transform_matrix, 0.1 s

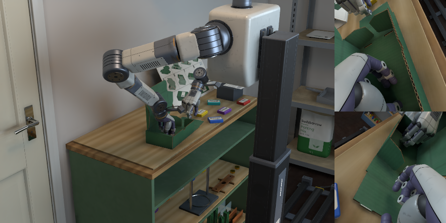R 394 -239 29, 0 10 -99, -10 99 10, 26, tips 16 19 107, 16 75 107, 6 44 75, -9 40 66, -21 39 59. L 358 26 28, -6 8 -100, -26 96 9, 29, tips 15 -24 124, 23 -67 125, 6 -69 125, -10 -40 66, -22 -39 60. Base. Camera -677 1542 903, 52 -76 -38, -82 -57 0
right matrix: -0.995 -0.099 -0.002 0.394 -0.099 0.990 0.103 -0.239 -0.009 0.103 -0.995 0.029; gripper: 0.026; thumb: 0.016 0.019 0.107; index: 0.016 0.075 0.107; middle: 0.006 0.044 0.075; ring: -0.009 0.040 0.066; little: -0.021 0.039 0.059
left matrix: -0.965 -0.257 -0.058 0.358 -0.261 0.962 0.077 0.026 0.036 0.089 -0.995 0.028; gripper: 0.029; thumb: 0.015 -0.024 0.124; index: 0.023 -0.067 0.125; middle: 0.006 -0.069 0.125; ring: -0.010 -0.040 0.066; little: -0.022 -0.039 0.060
base: 0.000 0.000 0.000

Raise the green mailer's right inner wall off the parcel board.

right matrix: -0.995 -0.099 -0.004 0.398 -0.099 0.990 0.104 -0.241 -0.006 0.104 -0.995 0.027; index: 0.016 0.076 0.107
left matrix: -0.964 -0.258 -0.071 0.357 -0.264 0.959 0.104 0.029 0.042 0.119 -0.992 0.014; gripper: 0.046; thumb: 0.014 -0.024 0.124; index: 0.026 -0.086 0.127; middle: 0.007 -0.083 0.129; little: -0.021 -0.039 0.060
